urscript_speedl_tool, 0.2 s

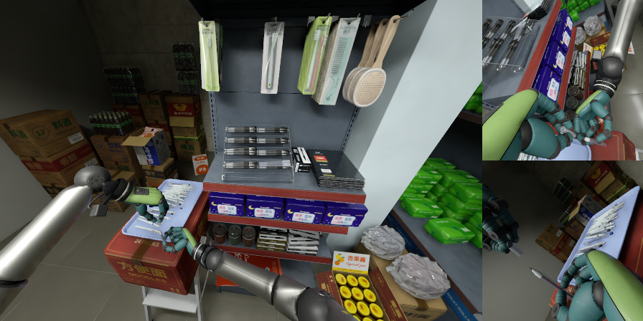R -296 585 363, -98 0 -20, -20 -1 98, 0, tips 19 36 106, 19 55 108, 7 45 63, -10 43 56, -22 41 51. L -286 470 373, 0 100 0, -90 0 -44, 2, tips 15 -38 124, 23 -54 125, 6 -54 125, -10 -43 56, -22 -42 51. Camera 1473, 0 53 84, 100 0 0

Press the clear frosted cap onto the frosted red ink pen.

speedl(in_tool([-0.002, 0.000, 0.006, 0.00, 0.00, 0.00]), a=5) # right
rq_move(254) # right
set_thumb([0.000, 0.000, 0.000]) # right
set_index([0.000, 0.000, 0.000]) # right
set_middle([0.000, 0.000, 0.000]) # right
set_ring([0.000, 0.000, 0.000]) # right
set_little([0.000, 0.000, 0.000]) # right
speedl(in_tool([0.020, 0.004, -0.001, 0.00, 0.00, 0.00]), a=5) # left
rq_move(254) # left
set_thumb([0.000, 0.000, 0.000]) # left
set_index([0.000, 0.000, 0.000]) # left
set_middle([0.000, 0.000, 0.000]) # left
set_ring([0.000, 0.000, 0.000]) # left
set_little([0.000, 0.000, 0.000]) # left
